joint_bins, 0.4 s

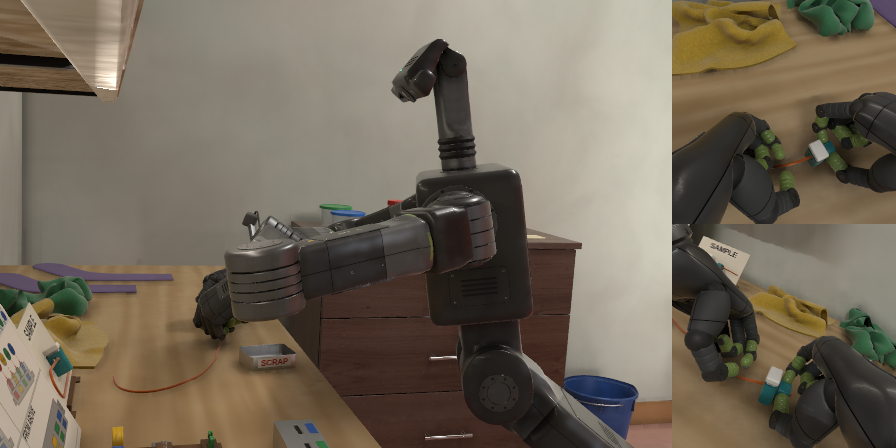R joints 70 45 -73 120 -140 43 -122, 486 -12 13, 8 46 -89, 83 45 31, 4, tips 18 33 106, 18 59 108, 7 45 64, -10 42 58, -22 41 52. L joints 88 41 -88 127 47 -74 126, 456 36 16, -1 -58 -82, -90 -35 26, 7, tips 18 -31 107, 18 -63 108, 6 -43 74, -10 -41 66, -21 -39 60. Torso joints 176. Camera 136 1399 390, 9 -99 -12, -99 -10 5

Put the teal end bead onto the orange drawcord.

128 128 128 128 128 128 128 0 128 128 128 128 128 128 128 128 128 128 128 128 128 128 128 147 107 113 135 132 70 140 19 128 128 128 128 128 128 128 128 128 128 128 128 128 128 128 128
